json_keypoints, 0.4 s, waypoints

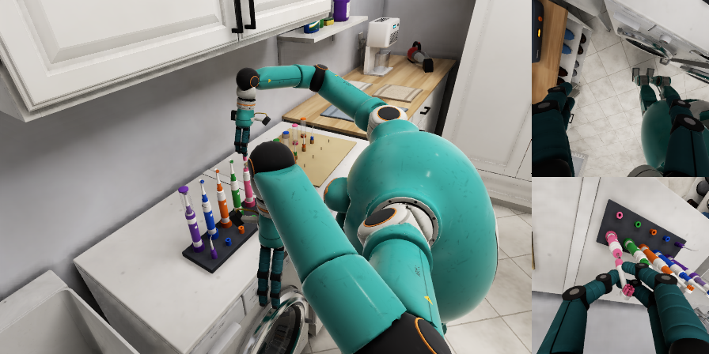R 494 -173 246, 12 18 -98, -10 98 17, 0, tips 0 -8 145, 12 10 147, -12 1 143. L 246 312 277, 0 1 -100, 0 -100 -1, 126, tips 0 75 145, 12 -74 147, -12 -74 147. Base. Camera 120 717 772, 27 -79 -55, -96 -27 -7
{"right": {"points": [478.9, -194.3, 363.0, 494.6, -182.5, 244.2, 492.6, -162.9, 247.5], "thumb": [0.0, -8.5, 144.6], "index": [11.5, 9.8, 147.0], "middle": [-11.5, 0.6, 143.4]}, "left": {"points": [245.7, 311.1, 397.1, 245.9, 239.1, 276.5, 245.6, 385.2, 277.8], "thumb": [0.0, 75.1, 145.4], "index": [11.5, -74.1, 146.5], "middle": [-11.5, -74.1, 146.5]}, "base": [0.0, 0.0, 0.000]}

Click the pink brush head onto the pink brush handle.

{"right": {"points": [478.3, -193.0, 360.6, 494.4, -182.0, 241.8, 492.4, -162.1, 245.1], "thumb": [0.0, 0.0, 141.1], "index": [11.5, -5.0, 140.1], "middle": [-11.5, -2.0, 142.3]}, "left": {"points": [245.8, 311.0, 397.1, 246.0, 239.1, 276.4, 245.6, 385.2, 277.7]}, "base": [0.0, -0.1, 0.000]}
